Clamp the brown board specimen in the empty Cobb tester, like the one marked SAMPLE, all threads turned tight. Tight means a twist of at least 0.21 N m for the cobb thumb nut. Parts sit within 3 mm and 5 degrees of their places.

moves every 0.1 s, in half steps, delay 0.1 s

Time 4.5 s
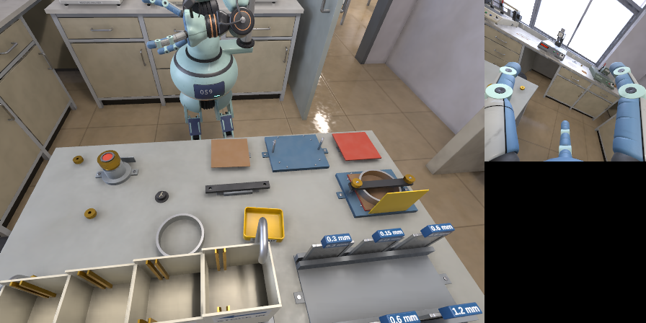C550 R441573429402507482482503598142t500418647i571541647m429541647e476500486

hold
B505499500
B517495500
B532491500
B544488500
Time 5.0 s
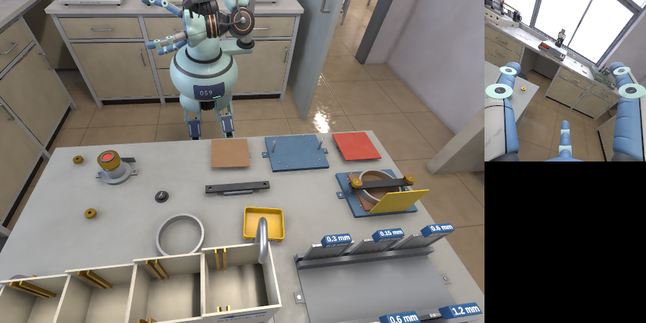C550 R441572426402506482482503598142t500418647i571541647m429541647e475500483

B549487500
B546488500
B536490500
B521494500
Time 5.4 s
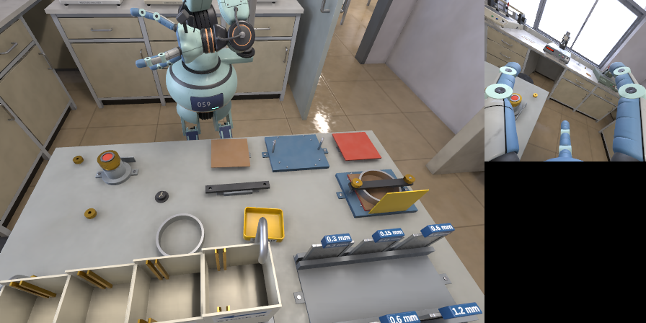C550 R440573403402507482482502598142t500418647i571541647m429541647e475500463

hold
hold
hold
hold
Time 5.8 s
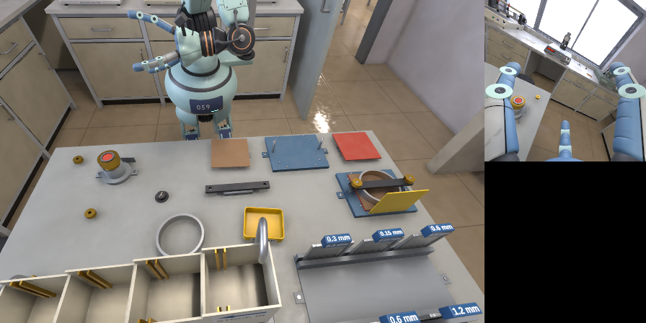C550 R440573401402506482482503598142t500418647i571541647m429541647e475500457

hold
hold
hold
hold
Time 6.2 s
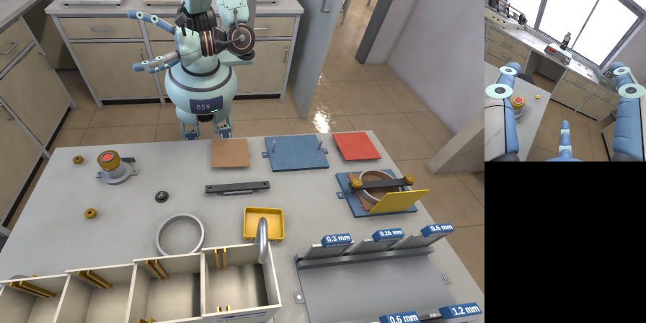C550 R440573400402507482482503598142t500418647i571541647m429541647e475500457

hold
hold
Rt500496498i504502498m496502498
Rt500487492i512507493m488507493
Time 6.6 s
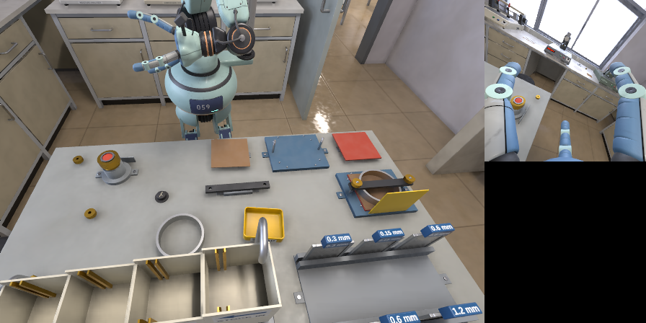C550 R440573400402507482482503598142t500418647i571541647m429541647e475500457

Rt500479486i519511487m481511487
Rt500478483i520512484m480512484
Ri515509488m485509488
hold
